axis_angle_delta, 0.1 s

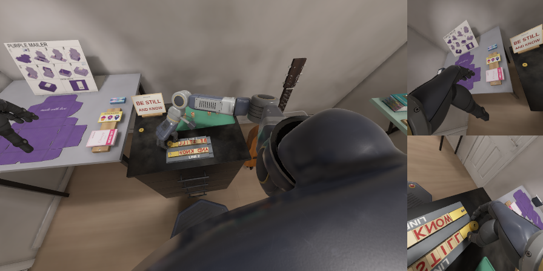R 459 -63 865, 0 -1 -100, -12 99 -1, 31, tips 15 24 124, 24 70 125, 7 70 125, -10 40 65, -21 39 59. L 511 264 1141, 0 0 -100, -100 0 0, 96, tips 15 12 123, 21 -106 124, 4 -106 125, -13 -107 122, -28 -104 102. Base. Head -31 57. Camera 94 -35 1444, 47 -28 -84, -51 -86 0

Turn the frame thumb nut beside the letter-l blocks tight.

right position: 0.0 0.1 0.0; rotation: 0.01 0.02 1.00 27.5; gripper: 3.1; thumb: 0.0 0.0 0.0; index: 0.0 0.0 0.0; middle: 0.0 0.0 0.0; ring: 0.0 0.0 0.0; little: 0.0 0.0 0.1
left position: 0.0 0.0 0.0; rotation: -0.97 0.26 -0.01 0.1
base: 0.0 0.0 0.0
